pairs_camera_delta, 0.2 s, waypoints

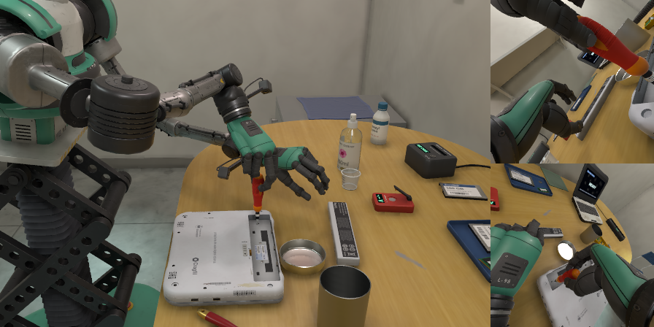R 31 37 957, -1 90 43, 63 34 -70, 14, tips 15 32 124, 23 59 125, 5 63 125, -10 43 56, -22 42 51. L 154 63 1031, 69 72 7, -47 36 81, 44, tips 15 -17 124, 23 -76 125, 6 -76 125, -10 -40 66, -22 -39 59. Camera 574, 0 -90 -43

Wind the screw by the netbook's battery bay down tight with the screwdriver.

R: position x=+0 y=+3 z=+2 rotation rx=-0.4 ry=+23.9 rz=+11.5 grip=-14 thumb thumb_x=+2 thumb_y=+27 thumb_z=-10 index index_x=-1 index_y=-8 index_z=-2 middle middle_x=+0 middle_y=-18 middle_z=-8 ring ring_x=+0 ring_y=+0 ring_z=+0 little little_x=+0 little_y=+0 little_z=+0 | L: position x=+0 y=+0 z=+0 grip=+1 thumb thumb_x=+0 thumb_y=+0 thumb_z=+0 index index_x=+0 index_y=+0 index_z=+0 little little_x=+0 little_y=+0 little_z=+0
